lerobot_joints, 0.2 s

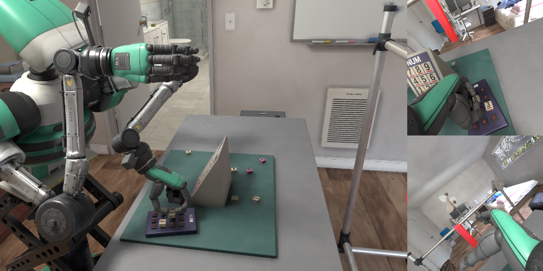R joints 64 2 -25 133 5 -91 99, 498 8 440, 55 83 -13, 84 -53 15, 96, tips 15 -12 123, 21 106 124, 4 106 125, -13 107 122, -28 104 102. L joints 117 15 -112 114 60 -82 140, 475 -40 42, 11 -23 -97, -86 -51 3, 5, tips 18 -32 107, 19 -60 107, 7 -45 64, -10 -42 58, -22 -41 52. Torso joints 176. Camera 837 -592 575, -39 81 -43, 91 42 -4
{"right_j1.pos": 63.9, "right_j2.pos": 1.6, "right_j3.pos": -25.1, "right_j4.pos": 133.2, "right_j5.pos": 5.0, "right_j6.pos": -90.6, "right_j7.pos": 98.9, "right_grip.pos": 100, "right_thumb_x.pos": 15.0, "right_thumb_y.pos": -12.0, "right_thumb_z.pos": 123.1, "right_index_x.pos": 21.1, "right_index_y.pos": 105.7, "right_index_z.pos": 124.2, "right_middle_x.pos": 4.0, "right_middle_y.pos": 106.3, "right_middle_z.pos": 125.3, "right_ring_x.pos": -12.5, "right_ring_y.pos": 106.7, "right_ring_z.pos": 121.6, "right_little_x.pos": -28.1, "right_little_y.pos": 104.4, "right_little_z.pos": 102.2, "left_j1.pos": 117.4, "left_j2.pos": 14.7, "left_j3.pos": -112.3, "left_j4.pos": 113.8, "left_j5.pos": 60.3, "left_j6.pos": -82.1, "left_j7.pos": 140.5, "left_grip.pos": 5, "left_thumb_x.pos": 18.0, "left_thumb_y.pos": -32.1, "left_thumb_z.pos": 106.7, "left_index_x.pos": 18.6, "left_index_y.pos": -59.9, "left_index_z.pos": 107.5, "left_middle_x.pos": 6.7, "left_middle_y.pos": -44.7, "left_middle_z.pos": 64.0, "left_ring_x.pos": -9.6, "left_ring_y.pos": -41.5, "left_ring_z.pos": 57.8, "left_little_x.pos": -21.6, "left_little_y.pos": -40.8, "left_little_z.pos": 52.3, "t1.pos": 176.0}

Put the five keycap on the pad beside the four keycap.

{"right_j1.pos": 63.9, "right_j2.pos": 1.6, "right_j3.pos": -25.1, "right_j4.pos": 133.2, "right_j5.pos": 5.0, "right_j6.pos": -90.6, "right_j7.pos": 98.9, "right_grip.pos": 100, "right_thumb_x.pos": 14.9, "right_thumb_y.pos": -12.0, "right_thumb_z.pos": 123.1, "right_index_x.pos": 21.1, "right_index_y.pos": 105.6, "right_index_z.pos": 124.2, "right_middle_x.pos": 3.9, "right_middle_y.pos": 106.3, "right_middle_z.pos": 125.3, "right_ring_x.pos": -12.6, "right_ring_y.pos": 106.7, "right_ring_z.pos": 121.6, "right_little_x.pos": -28.1, "right_little_y.pos": 104.3, "right_little_z.pos": 102.2, "left_j1.pos": 116.9, "left_j2.pos": 14.6, "left_j3.pos": -112.6, "left_j4.pos": 113.6, "left_j5.pos": 59.7, "left_j6.pos": -81.9, "left_j7.pos": 140.7, "left_grip.pos": 0, "left_thumb_x.pos": 18.0, "left_thumb_y.pos": -34.5, "left_thumb_z.pos": 104.6, "left_index_x.pos": 19.2, "left_index_y.pos": -55.8, "left_index_z.pos": 105.6, "left_middle_x.pos": 6.7, "left_middle_y.pos": -44.6, "left_middle_z.pos": 64.6, "left_ring_x.pos": -9.7, "left_ring_y.pos": -41.3, "left_ring_z.pos": 58.0, "left_little_x.pos": -21.1, "left_little_y.pos": -40.4, "left_little_z.pos": 53.0, "t1.pos": 176.0}
